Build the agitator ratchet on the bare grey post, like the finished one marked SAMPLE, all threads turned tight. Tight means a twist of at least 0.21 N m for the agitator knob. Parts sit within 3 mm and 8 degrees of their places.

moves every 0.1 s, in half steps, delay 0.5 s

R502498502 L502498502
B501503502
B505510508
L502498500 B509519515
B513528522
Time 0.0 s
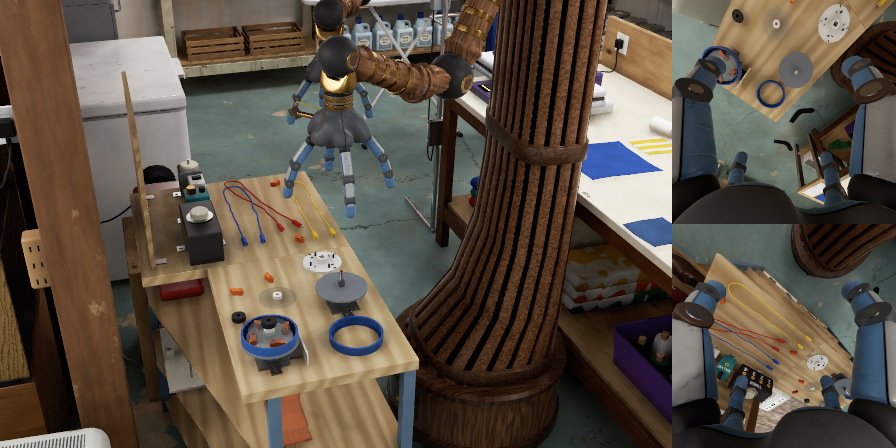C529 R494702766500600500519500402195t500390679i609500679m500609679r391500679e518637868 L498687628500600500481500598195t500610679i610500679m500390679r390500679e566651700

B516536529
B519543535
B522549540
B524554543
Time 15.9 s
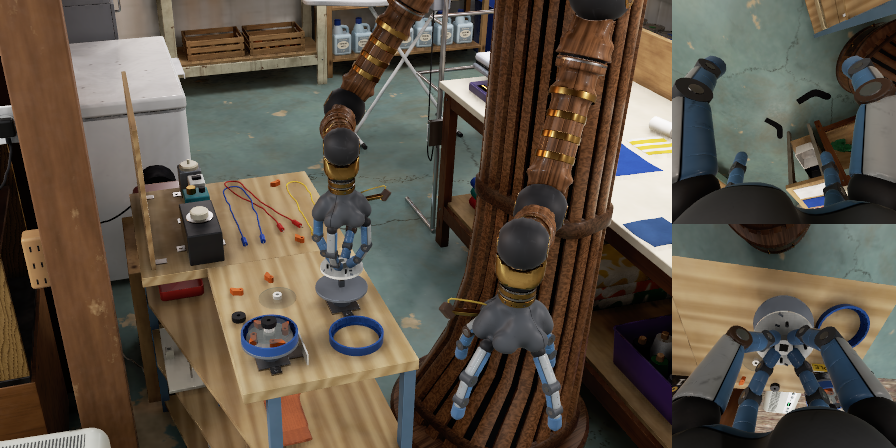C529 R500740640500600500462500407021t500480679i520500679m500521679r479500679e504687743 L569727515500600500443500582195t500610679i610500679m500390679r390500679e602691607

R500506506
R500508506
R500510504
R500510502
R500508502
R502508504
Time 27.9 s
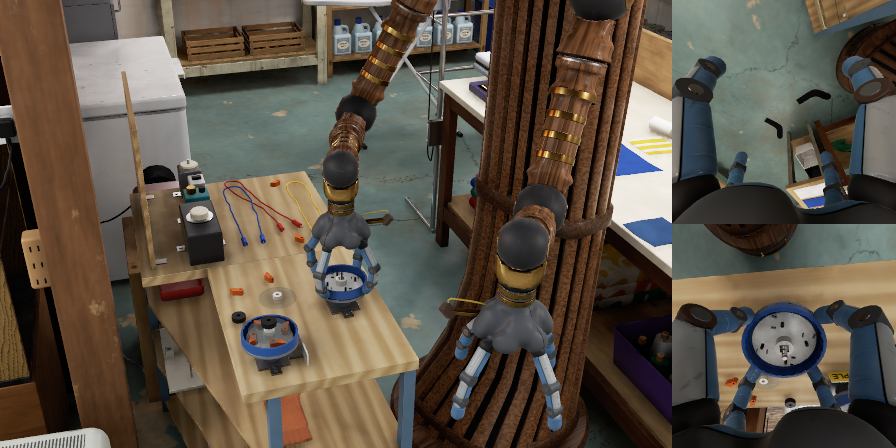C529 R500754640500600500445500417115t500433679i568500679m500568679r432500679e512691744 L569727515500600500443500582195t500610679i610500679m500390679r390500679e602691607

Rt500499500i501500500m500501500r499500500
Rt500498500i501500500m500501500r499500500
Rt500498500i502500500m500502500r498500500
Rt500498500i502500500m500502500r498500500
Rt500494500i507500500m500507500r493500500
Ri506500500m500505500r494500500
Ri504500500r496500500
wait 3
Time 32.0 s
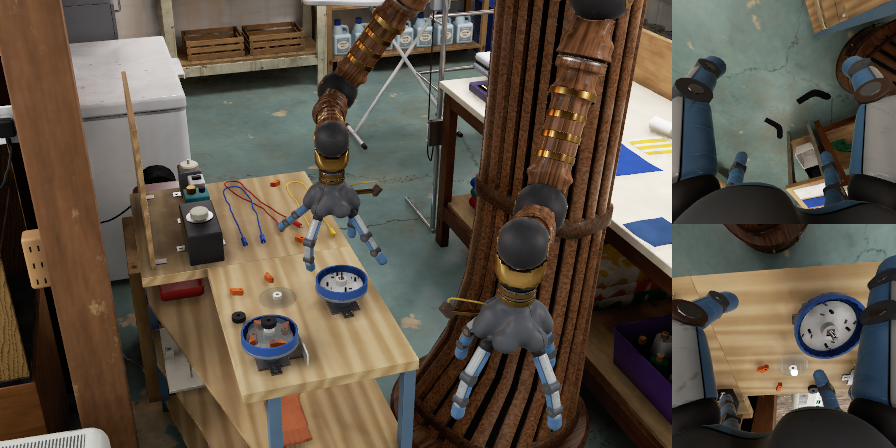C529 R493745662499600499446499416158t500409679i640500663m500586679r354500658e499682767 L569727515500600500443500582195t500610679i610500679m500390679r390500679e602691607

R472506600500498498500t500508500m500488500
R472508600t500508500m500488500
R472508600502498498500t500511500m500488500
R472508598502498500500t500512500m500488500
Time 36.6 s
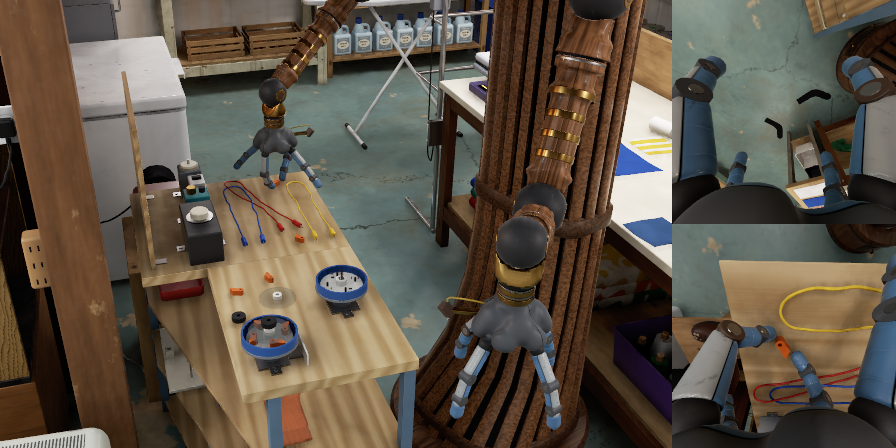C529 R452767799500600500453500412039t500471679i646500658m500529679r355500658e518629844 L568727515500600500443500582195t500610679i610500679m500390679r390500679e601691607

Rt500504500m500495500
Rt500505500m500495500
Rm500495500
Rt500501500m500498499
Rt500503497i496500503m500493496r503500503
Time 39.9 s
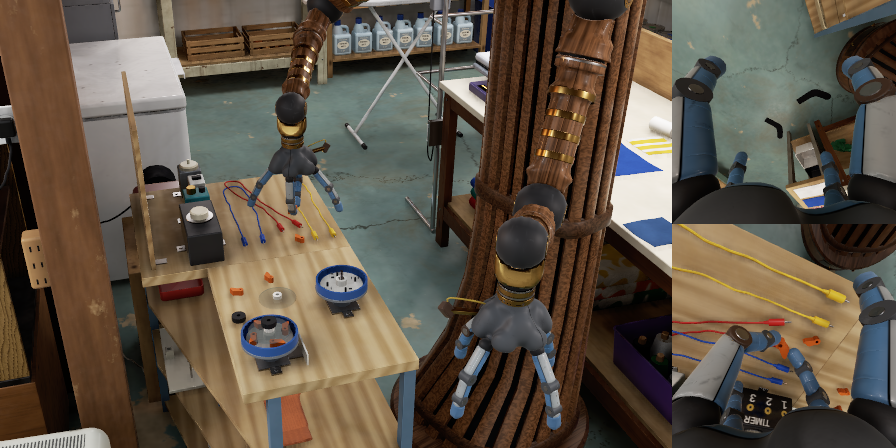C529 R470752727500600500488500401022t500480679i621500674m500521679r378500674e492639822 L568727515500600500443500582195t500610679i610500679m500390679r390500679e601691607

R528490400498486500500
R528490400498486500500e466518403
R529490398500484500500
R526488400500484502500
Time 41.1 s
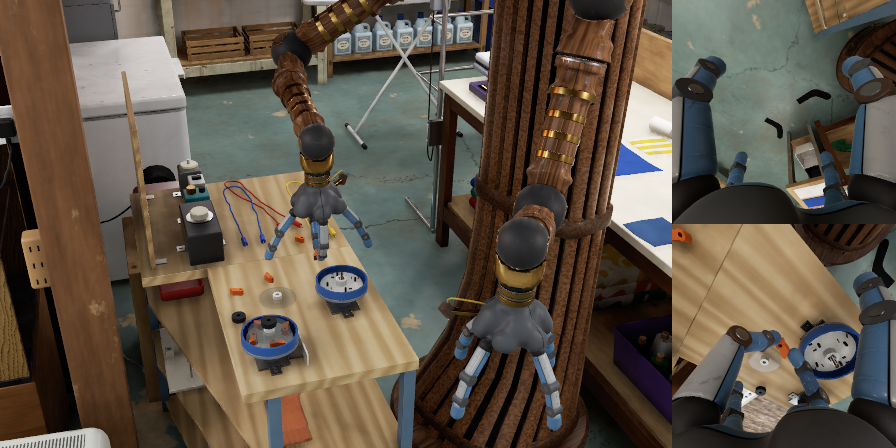C529 R487746658501600501523500403022t500480679i621500674m500521679r378500674e470654762 L569727515500600500443500582195t500610679i610500679m500390679r390500679e602691608

R503514492
R500510504
hold
hold
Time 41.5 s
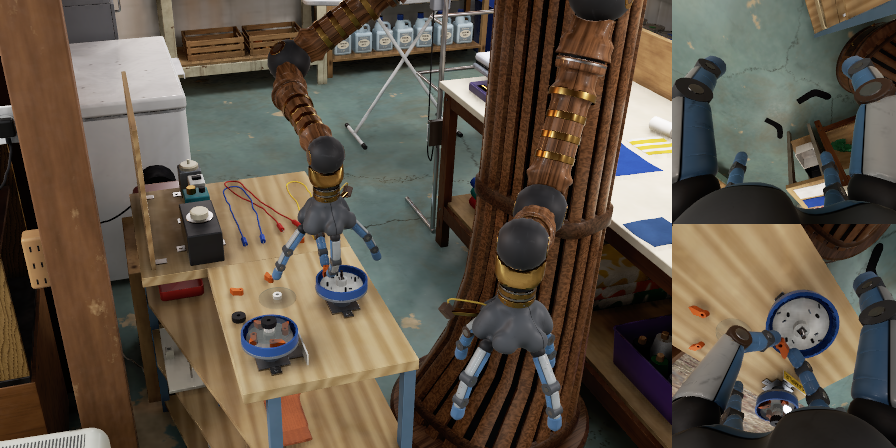C529 R492745639500600501533501405022t500480679i621500674m500521679r378500674e469654740 L569727515500600500443500582195t500610679i610500679m500390679r390500679e602691608

hold
hold
hold
hold
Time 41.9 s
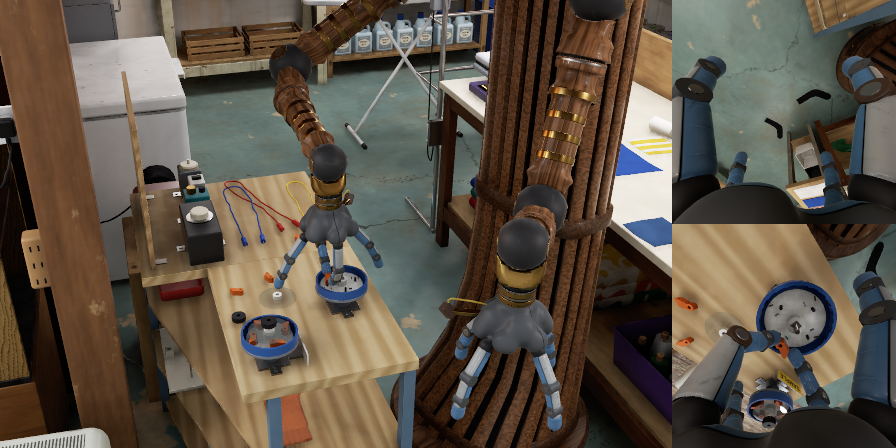C529 R493748636500600500534500406022t500480679i621500674m500521679r378500674e470655736 L569727515500600500443500582195t500610679i610500679m500390679r390500679e602691608

R500500504
Rm501491496r501500500
R500498504
hold
hold
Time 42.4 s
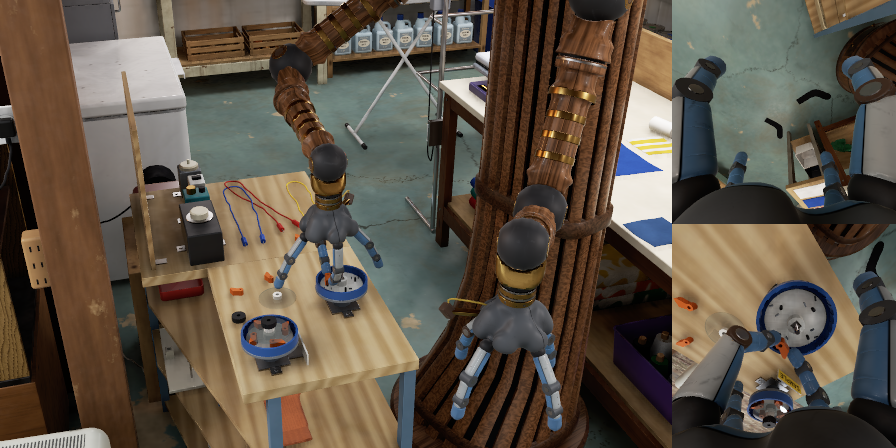C529 R493748636500600500533500406022t500480679i621500674m500521679r378500674e470655736 L569727515500600500443500582195t500610679i610500679m500390679r390500679e602691607

hold
R500502502
R500504504
R500506504
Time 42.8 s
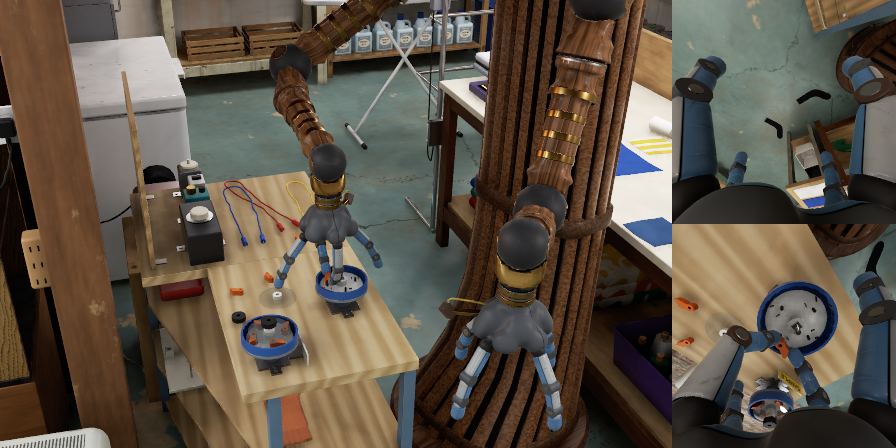C529 R492748637500600500533500406022t500480679i621500674m500521679r379500675e470655736 L569727515500600500443500582195t500610679i610500679m500390679r390500679e602691607

R500508504
R500510502
R500510502
R502508502
R502508504
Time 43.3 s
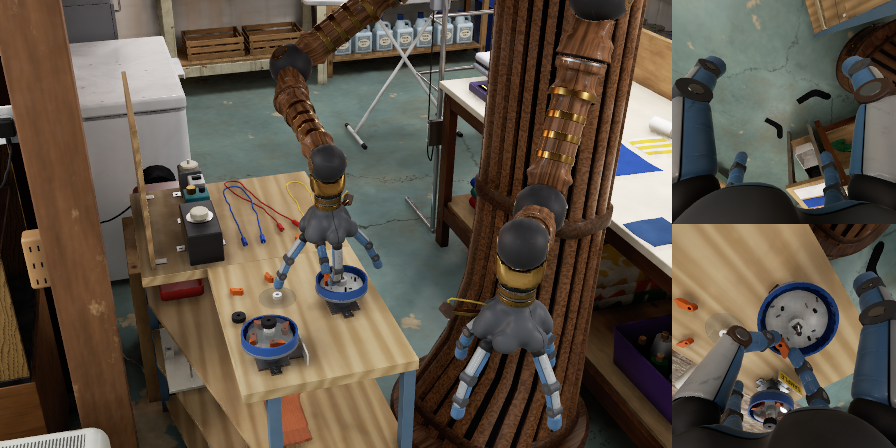C529 R492749637500600500534500406021t500480679i621500674m500521679r379500675e470655736 L569727515500600500443500582195t500610679i610500679m500390679r390500679e602691607

R502506504
R500504502
hold
hold
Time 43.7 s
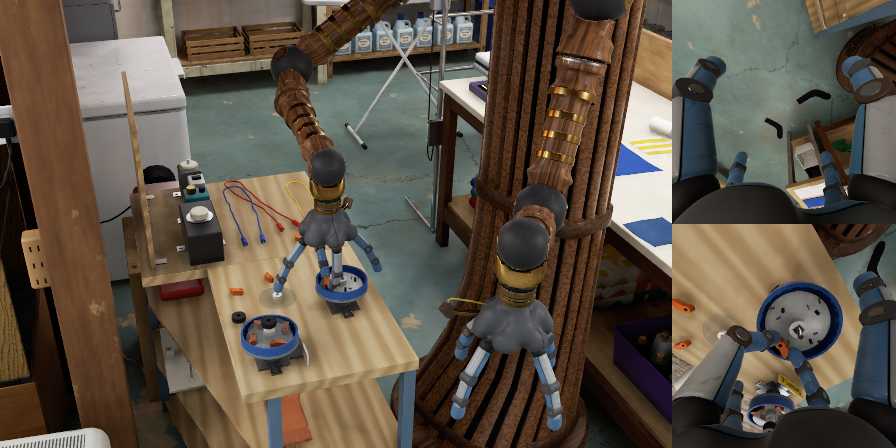C529 R492751637500600500534500406021t500480679i621500674m501521679r379500675e471656736 L569727515500600500443500582195t500610679i610500679m500390679r390500679e602691607

hold
Rt500502499m500496498
Rt500500499m500499500
Rt500499500m500501500
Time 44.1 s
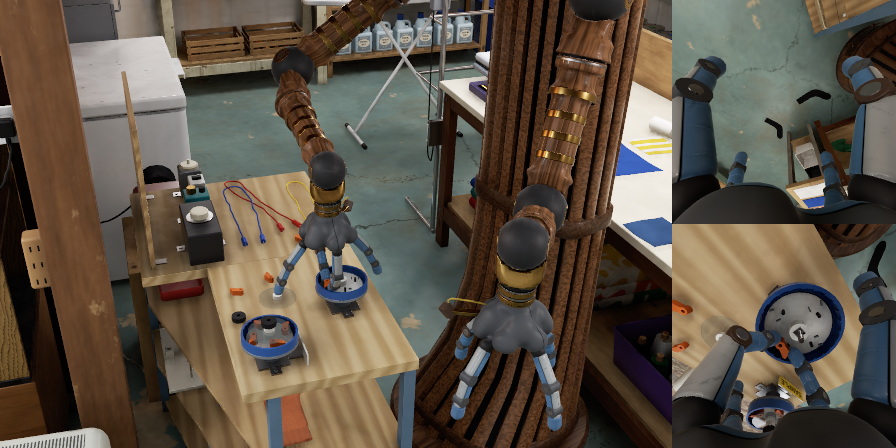C529 R492753637500600500534500406021t500480679i621500674m501521679r379500675e472657736 L569727515500600500443500582195t500610679i610500679m500390679r390500679e602691607

Rt500499500m500502500
Rt500498500m500502500
Rt500497500m500503500
Ri502500499r498500499
Rt500498500i513500493r487500492
Ri518500489m500501499r484500490
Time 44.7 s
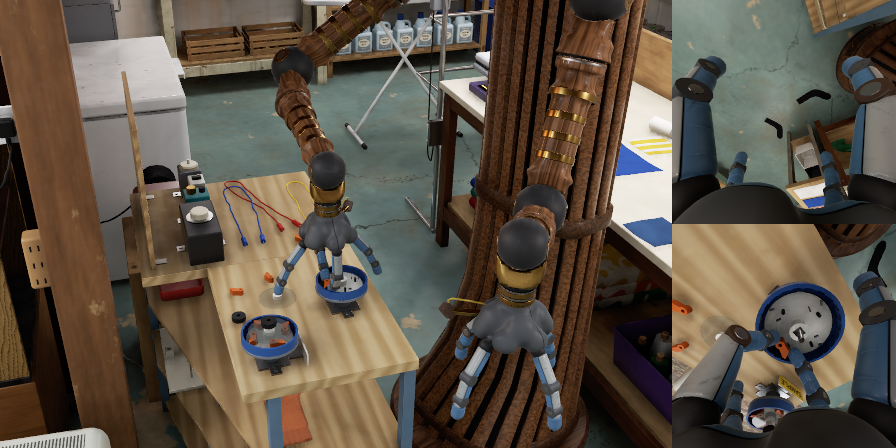C529 R492752637500600500533500406024t500479679i621500674m501522680r379500675e472657736 L569727515500600500443500582195t500610679i610500679m500390679r390500679e602691607

Ri516500489r484500490
Ri511500491r488500492
Ri508500493r491500493
Rr494500495
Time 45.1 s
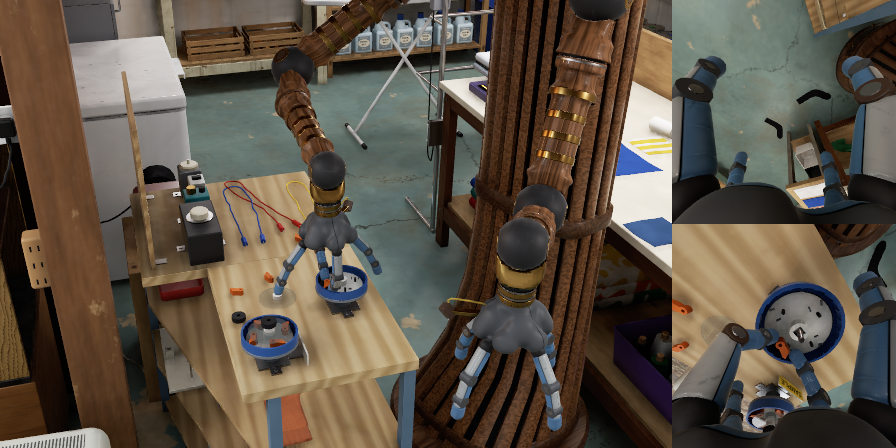C529 R492752637500600500533500406029t500476679i622500674m501525679r379500674e472657736 L569727515500600500443500582195t500610679i610500679m500390679r390500679e602691607

hold
Ri502500498
R502492504
R502482504
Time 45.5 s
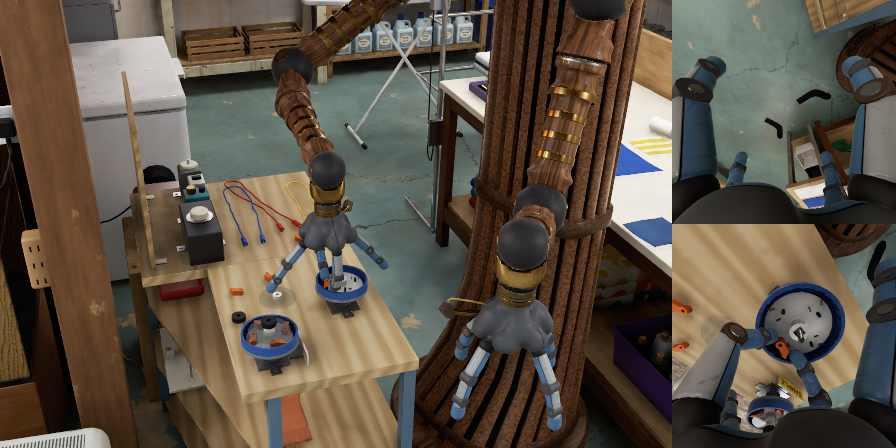C529 R492752637500600500533500406031t500475679i639500664m501525679r362500664e472657736 L569727515500600500443500582195t500610679i610500679m500390679r390500679e602691607

R491466509500496500500t500495500m499504500
R478452518500490500500
R459462533500482500500e472462528
R440492549500472500500e473462540
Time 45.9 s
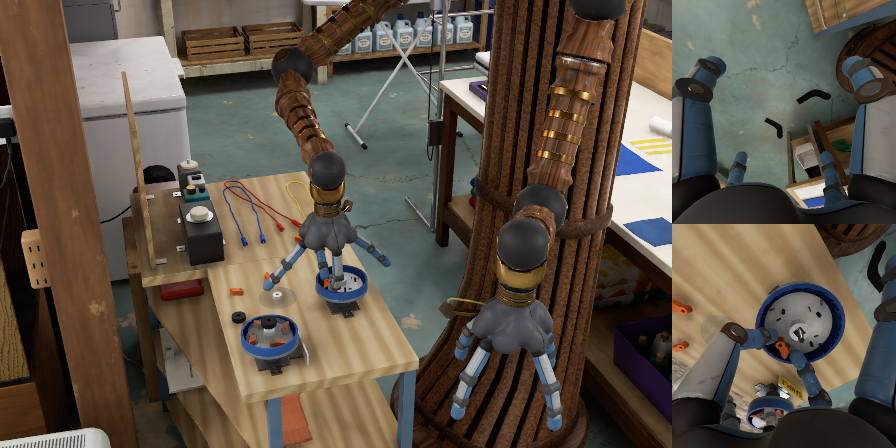C529 R492752637500600500533500406031t500475679i645500658m501526679r354500658e472657736 L569727515500600500443500582195t500610679i610500679m500390679r390500679e602691607

R427514560500466500500e478468548
R422520564500466498500e484472549
R421520562500466498500e486472545
R423522560500468500500e489474539
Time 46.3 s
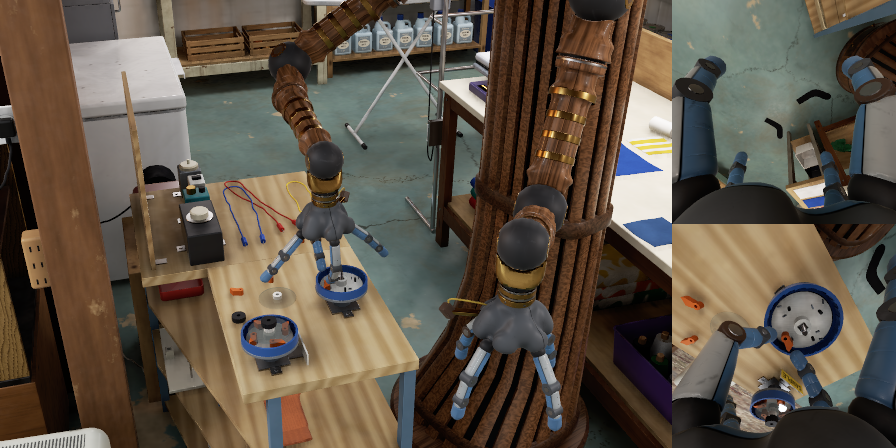C529 R490746639500600500537500407037t500471679i646500657m500528678r354500658e469654739 L569727515500600500443500582195t500610679i610500679m500390679r390500679e602691607

R431524556500470502500
R442522547500474500500
R457528537500480500500
R474536524500488502500
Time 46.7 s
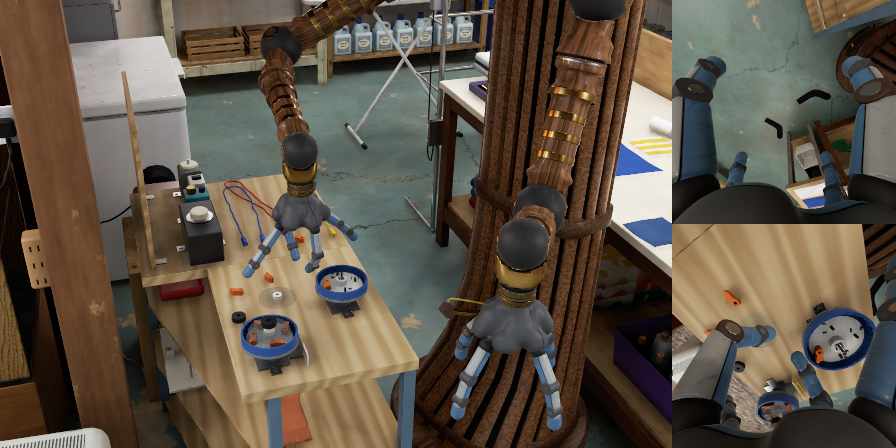C529 R475747650500600500558500419040t500470679i646500657m500529679r354500658e464646750 L569727515500600500443500582195t500610679i610500679m500390679r390500679e602691607

R489534511500494502500
R498526504
R500514502
hold
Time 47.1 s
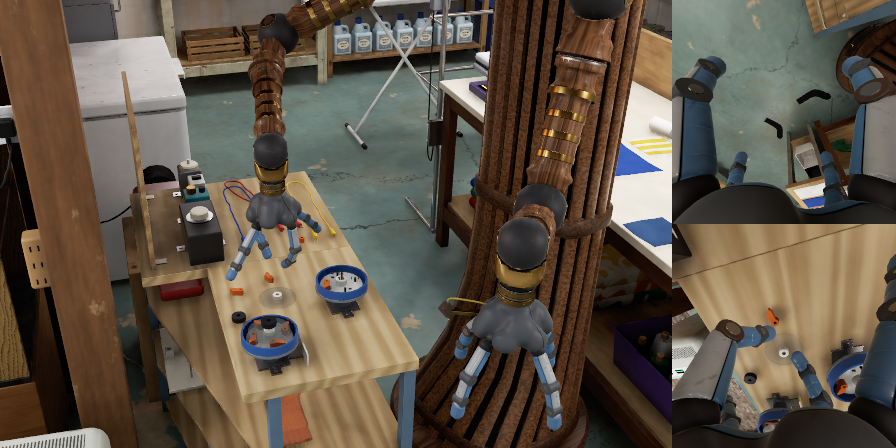C529 R459752662501600500576499435040t500470679i646500657m500529679r354500658e462641759 L569727515500600500443500582195t500610679i610500679m500390679r390500679e602691608

hold
hold
hold
R502506500
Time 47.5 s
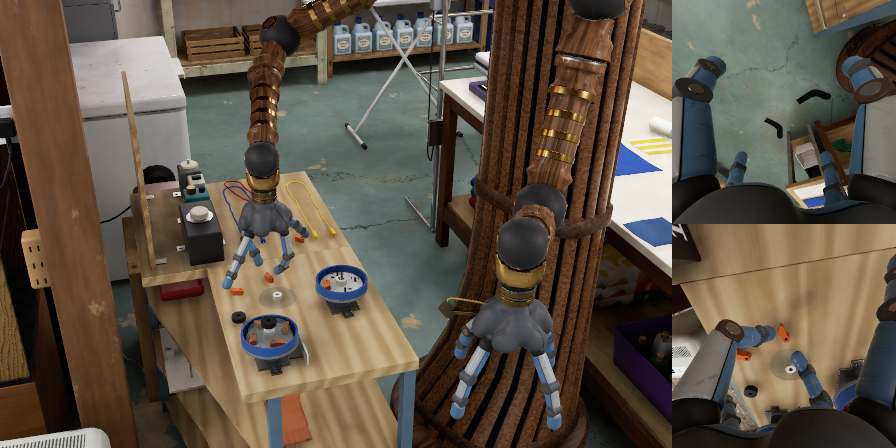C529 R455760665500600500580500440040t500470679i646500657m500529679r354500658e463644759 L569727515500600500443500582195t500610679i610500679m500390679r390500679e602691608

R500512500
R500520502
R500524502500502500500
R502520502
R502512502
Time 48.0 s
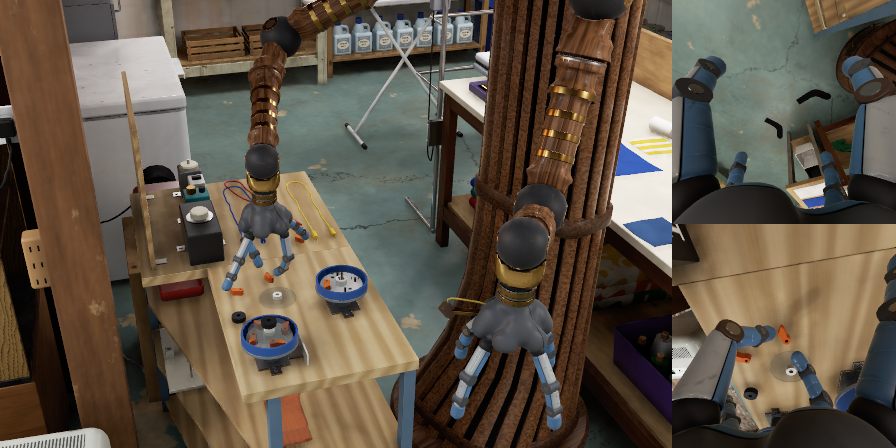C529 R455760666500600500580500439040t500470679i646500657m500529679r354500658e463644759 L569727515500600500443500582195t500610679i610500679m500390679r390500679e602691608

Re497498490
hold
hold
Rt500503500m500498500
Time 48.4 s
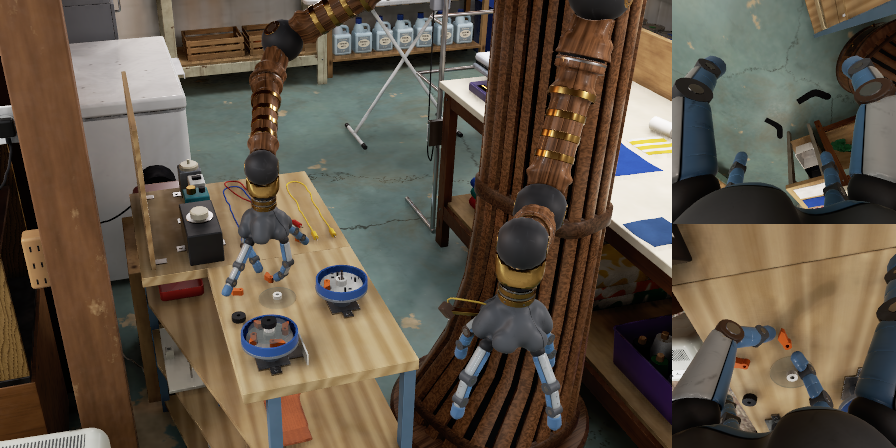C529 R454765665500600500579500439040t500470679i646500657m500529679r354500658e465646758 L569727515500600500443500582195t500610679i610500679m500390679r390500679e602691608

Rt500505500m500496500
Rt500505500
Rt500505500m500495500
Rt500505500m500495500
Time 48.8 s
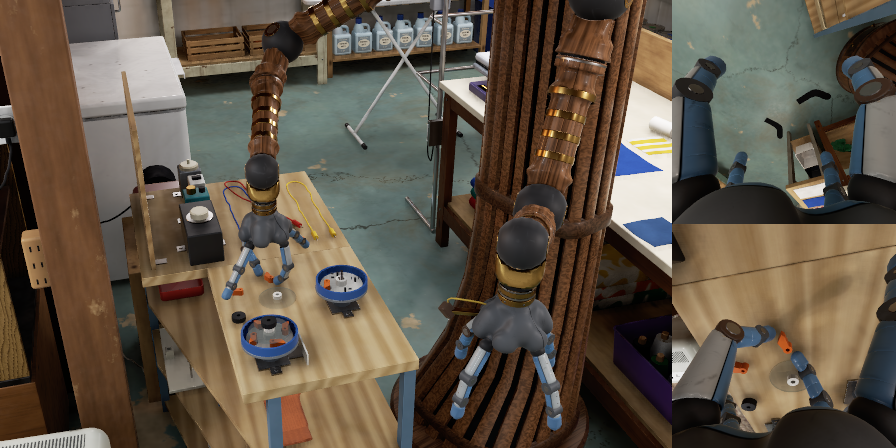C529 R454767665500600500579500439040t500470679i646500657m500529679r354500658e465647757 L569727515500600500443500582195t500610679i610500679m500390679r390500679e602691608

Rt500505500m500495500
Rt500505500m500495500
Rt500501499m500498499
Rt500504497i497500503m500494496r502500502
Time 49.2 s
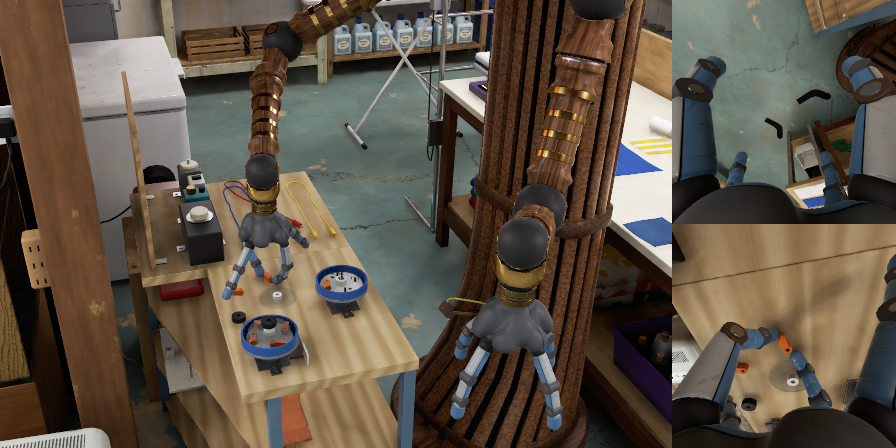C529 R454767666500600500579500439033t500474679i646500657m500527679r354500658e465647757 L569727515500600500443500582195t500610679i610500679m500390679r390500679e602691608

Ri494500505m500493496r506500505
Rt500505498i492500506m501493497r508500507
Rt500505498i492500506r508500506
Ri492500506m501493497r507500506
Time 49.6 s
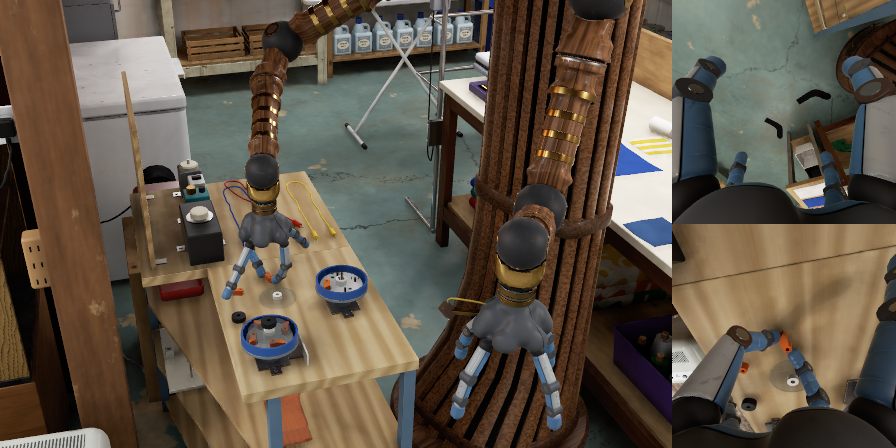C529 R454767666500600500579500439024t500479680i646500657m500523680r354500658e465647757 L569727515500600500443500582195t500610679i610500679m500390679r390500679e602691608

Ri493500505
Ri493500505r507500504
R502496502t500505498i492500505m500492497r504500503
R502486502i493500504r504500502
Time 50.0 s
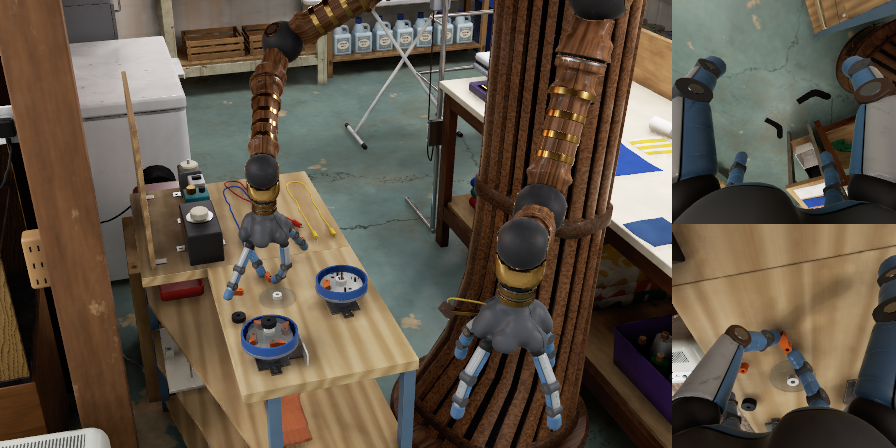C529 R454767666500600500579500439023t500479678i641500662m499522678r359500662e465647757 L569727515500600500443500582195t500610679i610500679m500390679r390500679e602691608

R504472500i493500504r505500503
R516450495500504500500i494500504m500492496r503500501
R533436489500510500500r504500502
R556440477500518500500r504500502
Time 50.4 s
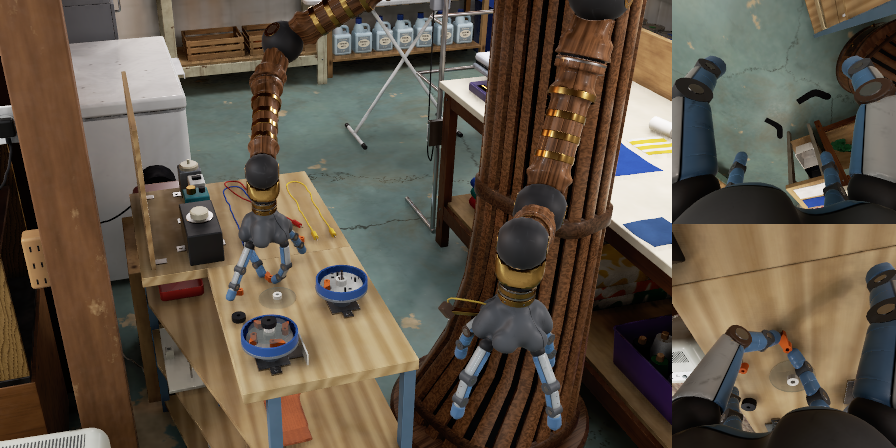C529 R454767666500600500579500439023t500480679i631500669m500522679r369500669e465647757 L569727515500600500443500582195t500610679i610500679m500390679r390500679e602691608

R581452467502524498500m501493496r506500503
R593462464502528498500e505514468
R595466462500528500500e507518464
R595468462500528500500
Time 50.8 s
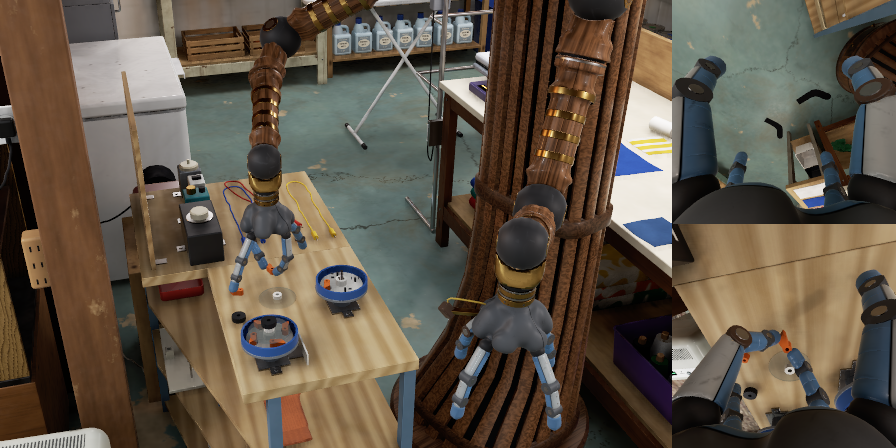C529 R457758665500600500578500437022t500479679i623500673m499521679r373500672e463644759 L569727515500600500443500582195t500610679i610500679m500390679r390500679e602691608

R595468464500528500500
R593466464500528498500
R591470465500528498500
R579484470500524500500
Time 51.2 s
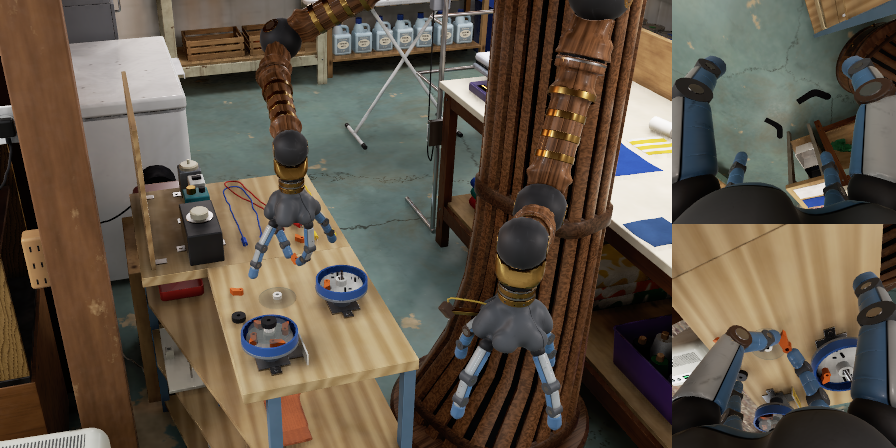C529 R474748658500600500564500423022t500479679i621500675m500521678r379500674e463645757 L569727515500600500443500582195t500610679i610500679m500390679r390500679e602691608

R564502477500518500500e519526459
R543522486500512500500
R523536492500506500500
R510534499
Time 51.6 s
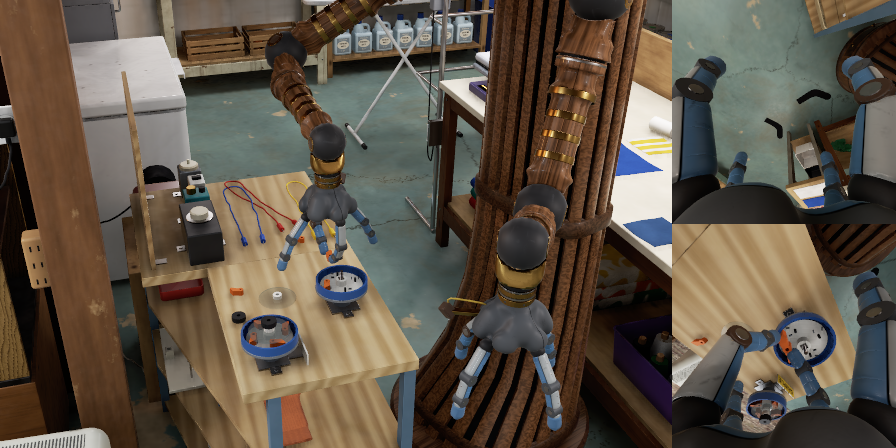C529 R495741649500600500545500411022t500479679i621500675m500521678r379500674e467651749 L569727515500600500443500582195t500610679i610500679m500390679r390500679e602691608

R504524502
R500512504
R500502504
hold
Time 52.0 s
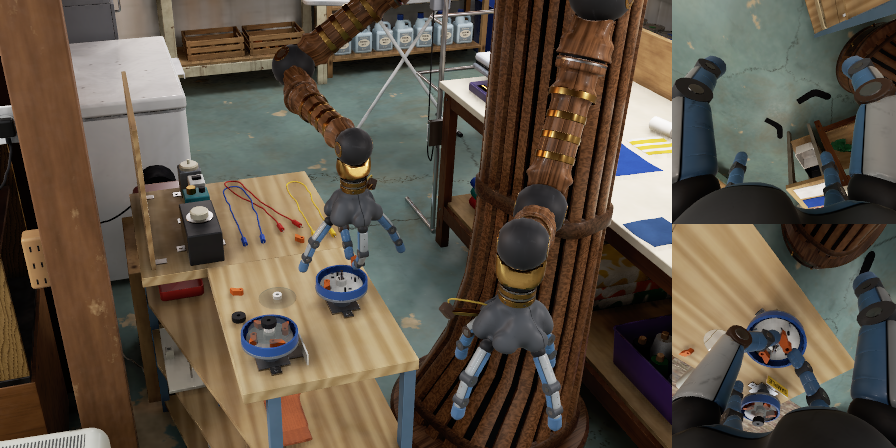C529 R507743644500600500534501406022t500479679i621500675m500521678r379500674e471658741 L569727515500600500443500582195t500610679i610500679m500390679r390500679e602691608

hold
hold
hold
R498502504
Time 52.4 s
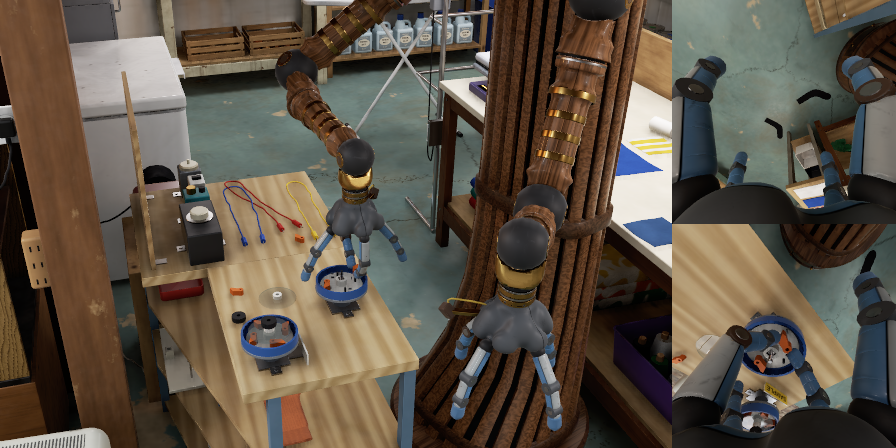C529 R507748644500600500533500406022t500479679i621500675m500521678r379500674e474660740 L569727515500600500443500582195t500610679i610500679m500390679r390500679e602691607

R498506504
R500508504
R500508502
R500508502
R502510502
R502510502
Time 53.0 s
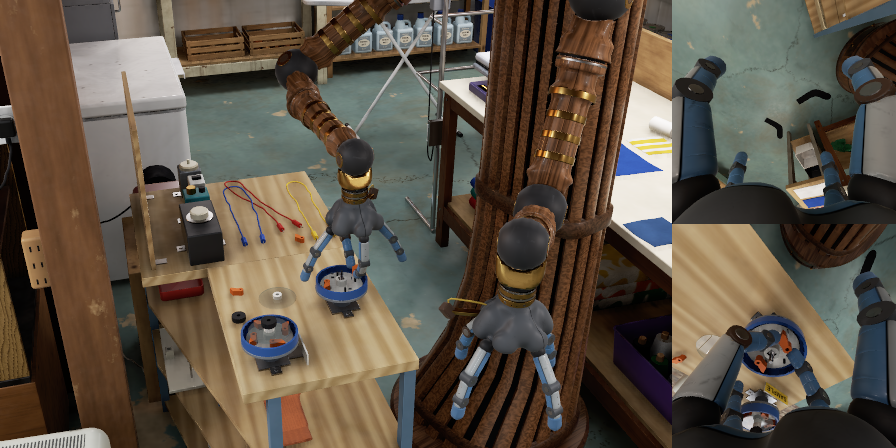C529 R507748644500600500533500406022t500479679i621500675m500521678r379500674e473660741 L569727515500600500443500582195t500610679i610500679m500390679r390500679e602691607

R500508502
R500506504
Rt500506497m500494498
R502500502
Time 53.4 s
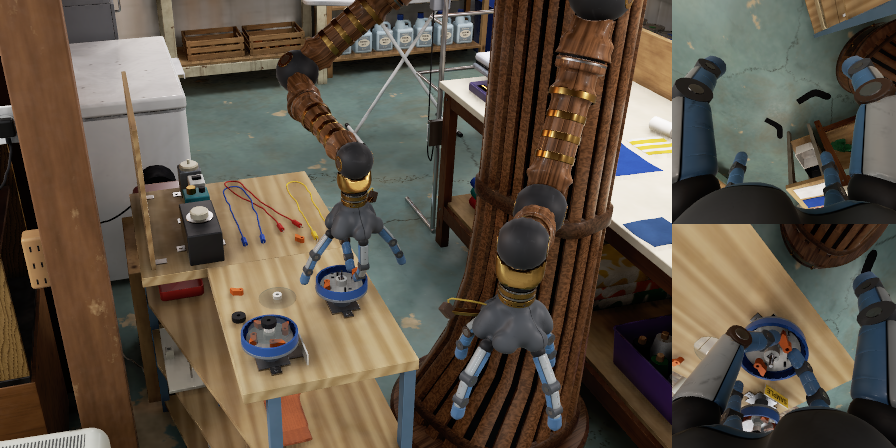C529 R507751644500600500533500406022t500479679i621500675m500521678r379500674e474661741 L569727515500600500443500582195t500610679i610500679m500390679r390500679e602691607

hold
Rm501492496
hold
Rt500503499m500496498
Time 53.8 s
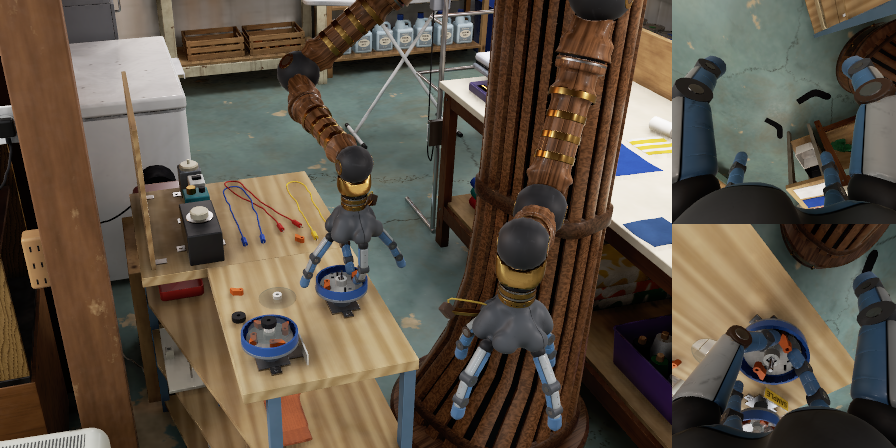C529 R507752644500600500533500406022t500479679i621500675m500521678r379500674e475662741 L569727515500600500443500582195t500610679i610500679m500390679r390500679e602691607

Rt500501500m500500501
Rt500499500m500501500
Rt500498500m500502500
Rt500498499m500502499
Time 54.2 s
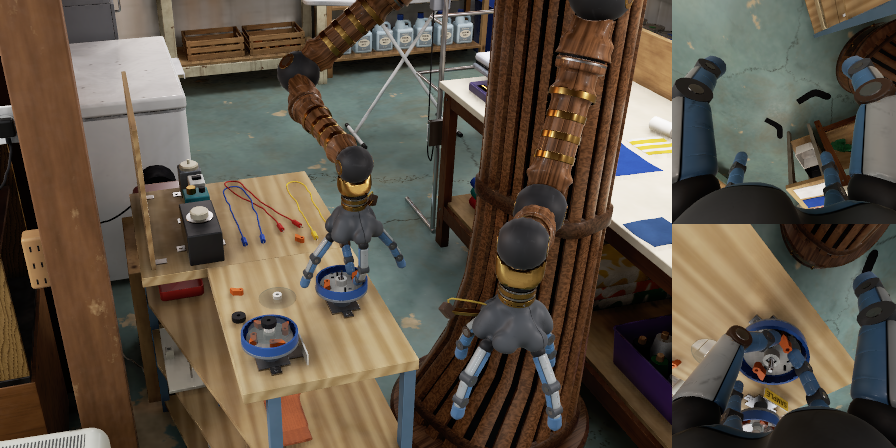C529 R507753644500600500533500406022t500480679i621500675m499522679r379500674e475662741 L569727515500600500443500582195t500610679i610500679m500390679r390500679e602691607

Rt500497500m500503500
Ri506500497m500502500r494500497
Rt500498500i515500491r486500491
Ri516500489r481500488
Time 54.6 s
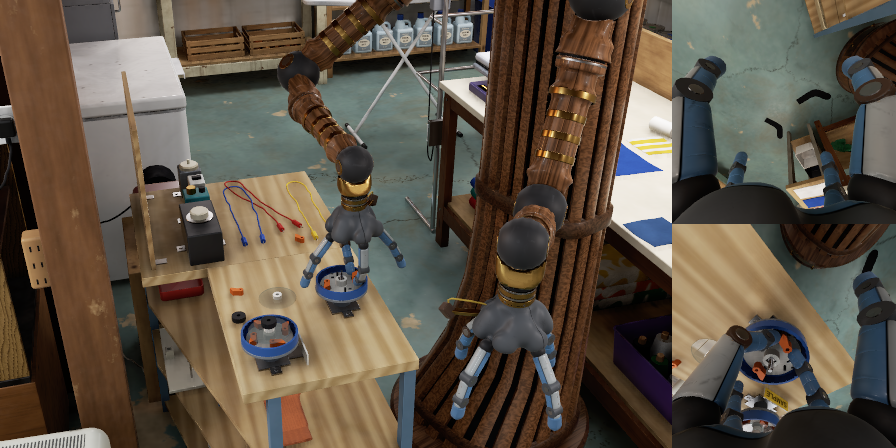C529 R507752644500600500533500406025t500479679i621500675m499523680r379500674e475662741 L569727515500600500443500582195t500610679i610500679m500390679r390500679e602691607

Rt500499500i513500490m501499500r483500488
Ri511500491
Ri509500493r494500495
Rr496500497
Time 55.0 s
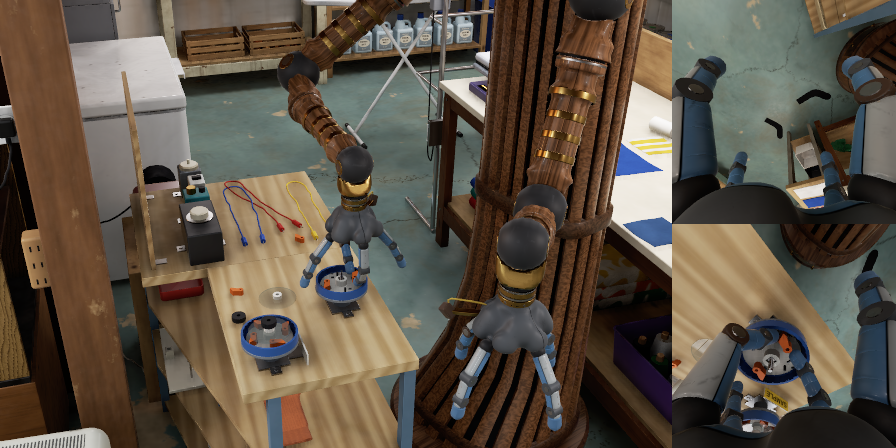C529 R507753644500600500533500406030t500476679i624500673m499526679r376500673e475662741 L569727515500600500443500582195t500610679i610500679m500390679r390500679e602691607

R500492502
R500480504r499500499
R497466514500496500500t500495500m500505500
R488452529500492500500
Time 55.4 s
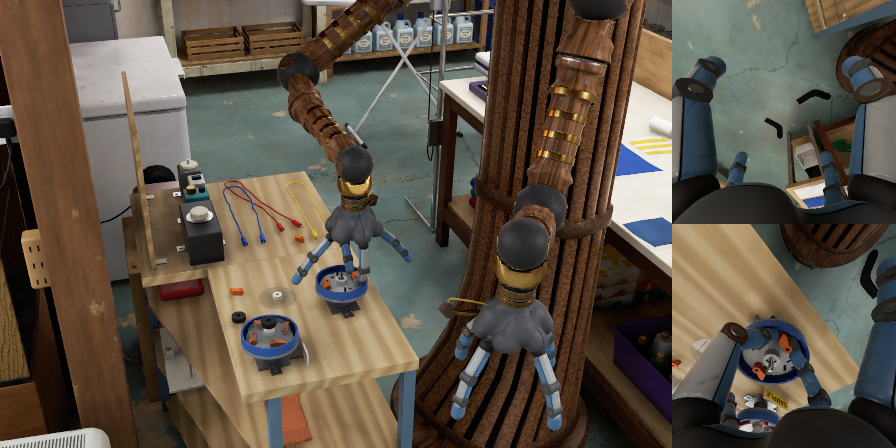C529 R507753644500600500533500406031t500475679i641500661m500525679r358500660e475662741 L569727515500600500443500582195t500610679i610500679m500390679r390500679e602691607

R476460552500484500500r497500497e470462546
R464488575500476500500t500499500e470458566
R457510589500472498500e477460580
R456518593500472498500r495500496e481460583
